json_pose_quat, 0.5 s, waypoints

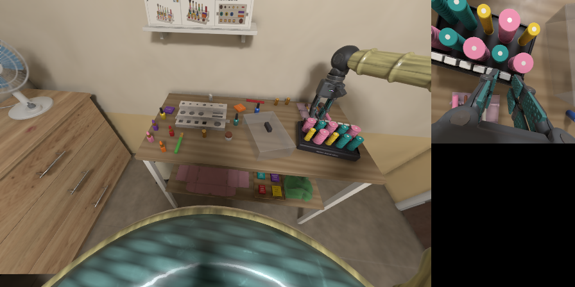R 780 -355 107, -20 2 -98, 11 99 0, 29. Camera 126 12 583, 63 11 -77, 18 -98 0
{"arm": {"position": [0.780, -0.355, 0.107], "rotation": [0.104, -0.057, -0.993, -0.006], "gripper": 0.029}}

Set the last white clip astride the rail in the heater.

{"arm": {"position": [0.805, -0.274, 0.134], "rotation": [0.081, -0.095, -0.992, -0.008]}}
